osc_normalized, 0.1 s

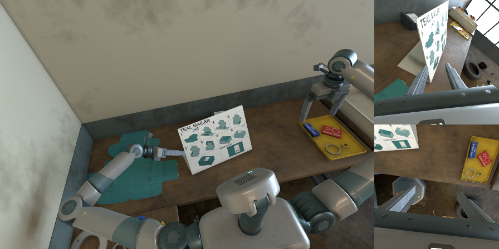R 418 -455 423, 0 0 -100, 0 -100 0, 128. L 554 174 191, 17 -81 -56, -67 -51 54, 52. Base. Camera -151 153 1101, 71 -5 -71, -17 -98 -11

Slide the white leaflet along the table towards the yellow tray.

[0.000, 0.000, 0.000, 0.000, 0.000, 0.000, -1.00, 0.039, 0.008, -0.045, -0.080, -0.043, -0.058, 0.25, 0.000, 0.000, 0.000]
